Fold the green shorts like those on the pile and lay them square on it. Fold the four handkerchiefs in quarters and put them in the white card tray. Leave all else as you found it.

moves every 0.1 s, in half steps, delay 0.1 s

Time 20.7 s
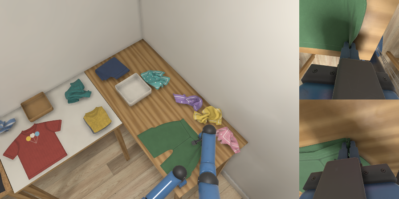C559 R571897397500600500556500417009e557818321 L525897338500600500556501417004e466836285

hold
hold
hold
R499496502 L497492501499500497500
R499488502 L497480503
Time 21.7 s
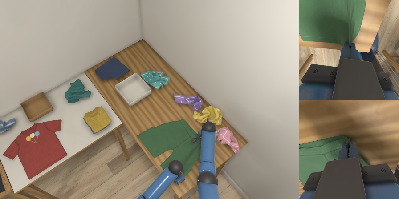C559 R569890399500600500556500417007e556819321 L523885341507600497556494417004e464837286

R492474510 L487456519495500490500
R491476512 L486456520494500487500
R491476512 L484458522494500487500
R491478514 L480460525494500487500
R488478515 L480462527492500486500
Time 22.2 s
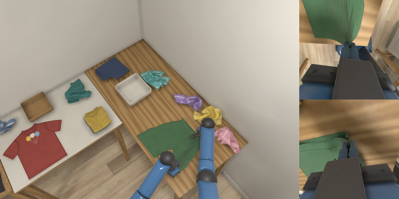C559 R567884402500600500556500417007e555817323 L519873347519598491554482418004e461836290

R488480515 L478464530492498486500
R488482515 L478468532494498487500
R488484517 L476472532494500487500
R487484519 L475472533493500485500
R487486519 L474476535493500485500
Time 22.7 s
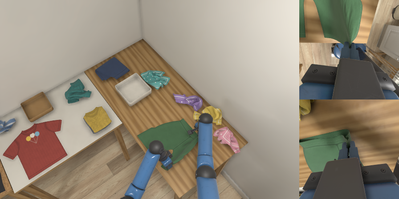C559 R564878407500600500556500417007e554813327 L513864355532594485552470420004e458834297

R486486520 L474478535492500486500
R484490520 L474480537492500486500
R484490520 L472484537493498485500
R486492520 L471488538495498485500
R486494520 L472490537495500485500
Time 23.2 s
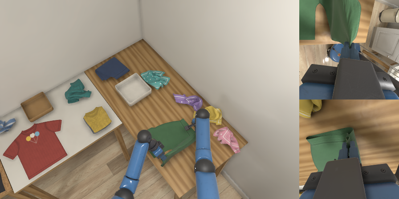C559 R560876412500600500556500417007e553805333 L505859366545587479547457423004e454831305

R488494515 L478492530494500487500
R490496509 L484494522496500492500
R496498505 L492496510
L497498501500500500500
hold
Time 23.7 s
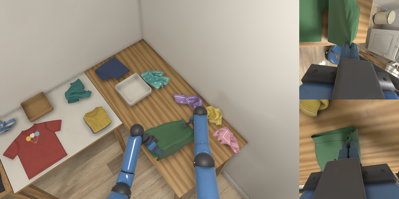C559 R557875416500600500556500417007e551798338 L500857372551582476543451424004e451828311

R500498500
L501500498
hold
hold
hold
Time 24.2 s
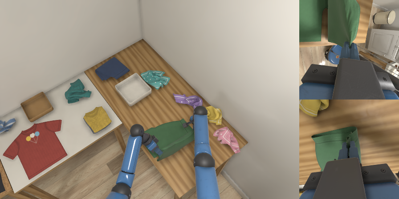C559 R557875416500600500556500417007e551798338 L501857372551582476543451424004e451828311

hold
R501500498 B500501500
R501500496 L501500496 B501502500
R502498494 L502500494 B503502499
R504498495 L503498492 B504503499
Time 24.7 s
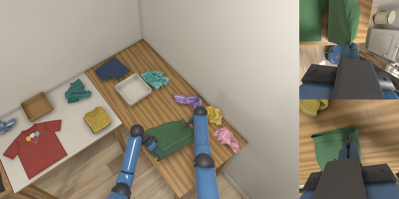C559 R557875415500600500556500417007e551798337 L500857372551582476543451424004e450828311

R505500493 L507500492498500499500 B504504499
R505500491 L508500490 B505504499
R506500489 L507498488 B506505499
R509500486 L507498486 B506506498
R509498486 L509500486501498498500 B507507498
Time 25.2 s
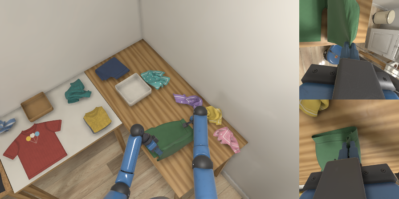C559 R557875416500600500555500417007e550803337 L501857372551582475543450424004e449829312

R510500484500498500500 L510500484 B508507498
R510500484 L510500483 B509508498
R510500482 L513498481 B509508498
R512498483 L514498479 B510509498
R513500481 L514500477500498500500 B510510497
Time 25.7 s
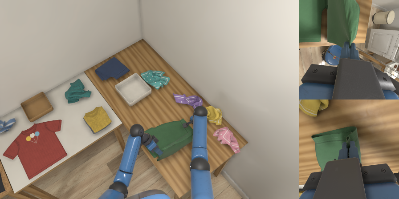C559 R557875415500600500555501417007e548810336 L501857372552582476543450424004e446831313

R512500479498498499500 L514500477 B511510497
R512500479 L514498477 B511510497
R513500479500498500500 L514498477 B512510497
R516500478 L517500476500498500500 B512511497
R516500478 L517500476 B512511498
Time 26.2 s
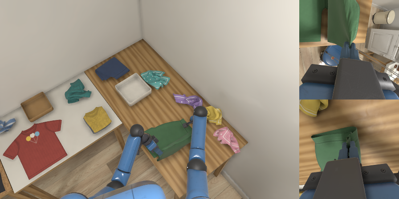C559 R558875415500600500556500417007e545816336 L501857372552582476543451424004e442834315

R513500479 L517500476 B512511497
R514498477 L515498475 B512511497
R516498478500498500500 L516498476 B512511497
R514500477 L516500476498498499500 B512511497
R513500479 L516500476 B512511497
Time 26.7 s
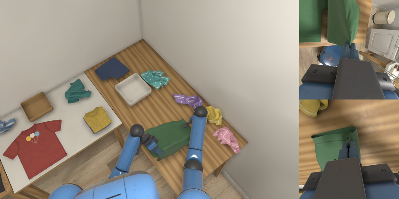C559 R557875415500600500555500417007e541821337 L501857372552582476543451424004e437836318

R515500480500498500500 L514498475500498500500 B512511497
R515498480 L514498477 B511510497
R513498479 L516500478 B511510497
R513500479 L515500478 B511510498
R512500481 L513498479 B510509498
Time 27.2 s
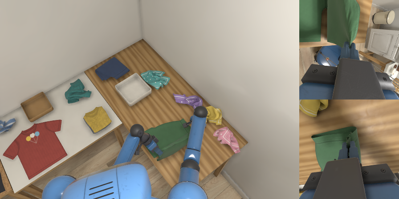C559 R558874416499600500555501417007e537825339 L501857372552582475543450424004e432837322

R510500482498498499500 L512498481500498500500 B509508498
R512500483 L512500481 B509508498
R511498485 L512500483 B509508498
R509498486 L509500484 B508507498
R508500488 L508498486 B507506498
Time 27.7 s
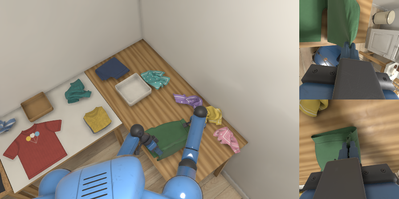C559 R557874416500600500555500417007e534827340 L501857372552582476543451424004e429838324

R507500490 L508498488 B506506498
R507498490 L508498488500498500500 B505505498
R505498491500498500500 L507498490 B504504499
R504500493 L504500493 B503503500
R504500495 L502500494 B503503500
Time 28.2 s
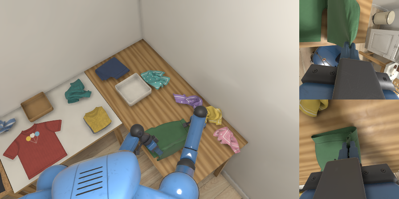C559 R557874416500600500556500417007e532828341 L501857372552582476543451425004e427839326

R501500496 L502500494
R501500498
R501500498 B501500499
R501498496 L501498496 B502501499
R502498494 L502498494 B503502499
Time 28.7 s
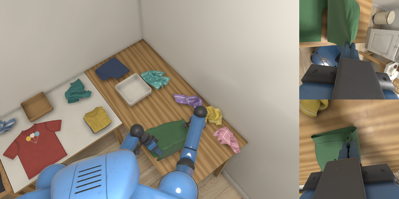C559 R558875415500600500555500417007e532829341 L501857372552582476543451424004e426839327

R500500494 L502500492 B504503499
R500500492 L503500490 B505503499
R503498490 L503498488 B506504499
R506498487500498500500 L504498487 B507505499
R506500485 L506500485500498500500 B508505498
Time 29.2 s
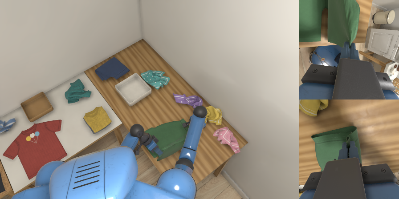C559 R557874416500600500555500417007e531830342 L500857372552582475543450424004e425839328

R504500485 L507500483 B508505498
R506500485 L507500483 B508505498
R506500487 L506498485 B508505498
R504500487 L506498485 B508505498
R504498485500498500500 L507500483 B508505498
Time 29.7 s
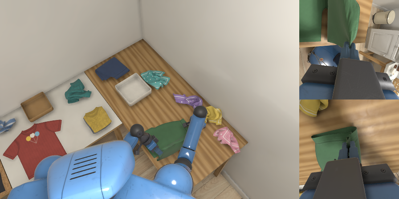C559 R557875416500600500555500417007e529831343 L501857372552582475543451424004e422840330

R506498487 L504500485500498500500 B507505498
R505500489 L503498488 B506504499
R503500490 L503498488 B505503499
R503498490 L505500489 B505503499
L504500493 B504502499
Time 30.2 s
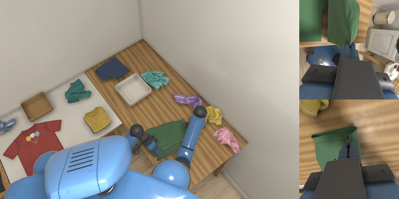C559 R557875416500600500555500417007e527833344 L500857372552582476543451424004e420841333

R501500496
hold
hold
hold
hold
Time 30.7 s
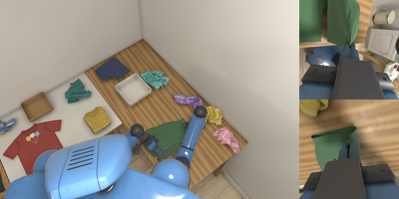C559 R557875416499600500555500417007e527833344 L501857372551582476543451424004e420841333

hold
hold
hold
hold
hold
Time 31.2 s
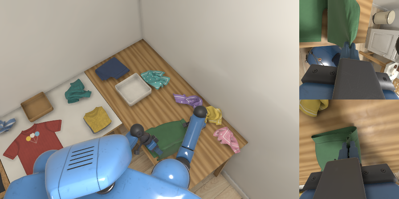C559 R557875416499600500555500417007e527833344 L501857372551582476543451424004e420841333

hold
hold
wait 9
R495498505 L492498508498500499500
R491496510499500498500 L485496519496502501500
R487494517497500497500 L475494530494502500500
